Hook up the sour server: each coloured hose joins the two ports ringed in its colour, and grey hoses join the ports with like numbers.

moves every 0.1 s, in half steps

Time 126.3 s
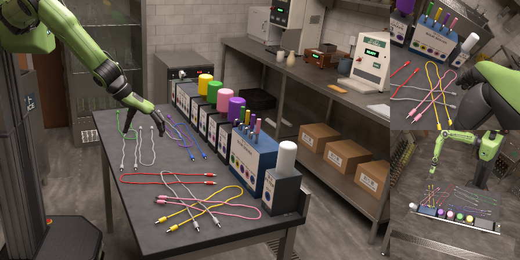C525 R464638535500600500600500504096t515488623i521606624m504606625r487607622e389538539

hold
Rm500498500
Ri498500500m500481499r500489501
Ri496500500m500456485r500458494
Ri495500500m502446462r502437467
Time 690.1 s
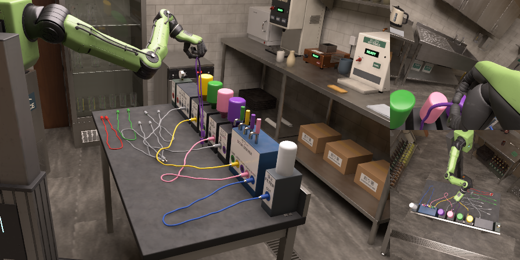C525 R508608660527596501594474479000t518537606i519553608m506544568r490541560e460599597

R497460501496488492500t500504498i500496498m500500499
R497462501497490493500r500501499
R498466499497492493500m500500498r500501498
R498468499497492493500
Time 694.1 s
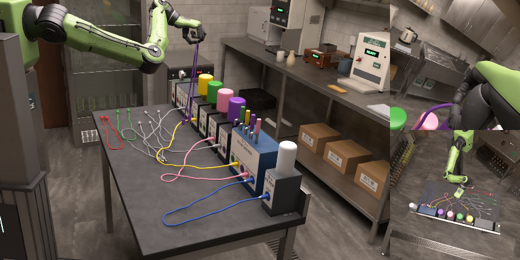C525 R508593659537593501593463493000t518537606i519553608m507545565r490542557e463594596

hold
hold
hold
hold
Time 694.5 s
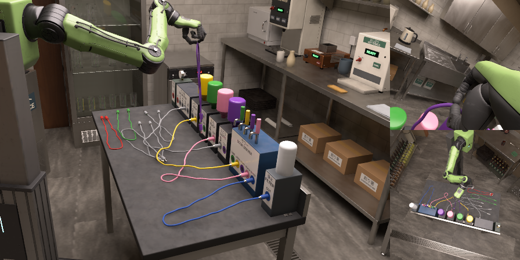C525 R508593659537593501593464493000t518537606i519553608m507545565r490542557e463594596

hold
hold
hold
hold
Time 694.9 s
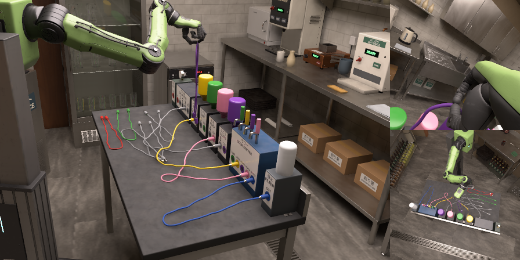C525 R508593659537593501593463493000t518537606i519553608m507545565r490542557e463594596

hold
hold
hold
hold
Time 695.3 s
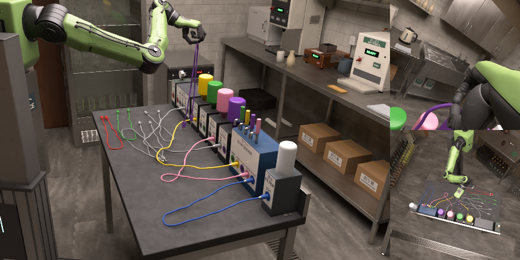C525 R508593659537593501593463493000t518537606i519553608m507545565r490542557e463594596

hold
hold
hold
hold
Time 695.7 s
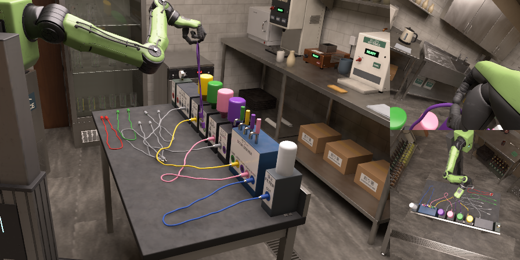C525 R508593659537593501593463493000t518537606i519553608m507545565r490542557e463594596

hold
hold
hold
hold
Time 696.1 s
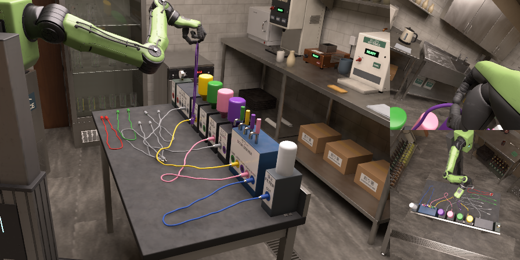C525 R508593659537593501593463493000t518537606i519553608m507545565r490542557e463594596

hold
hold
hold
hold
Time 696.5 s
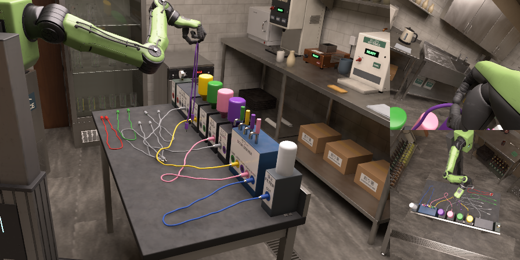C525 R508593659537593501593463493000t518537606i519553608m507545565r490542557e463594596

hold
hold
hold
R497524501494500506500
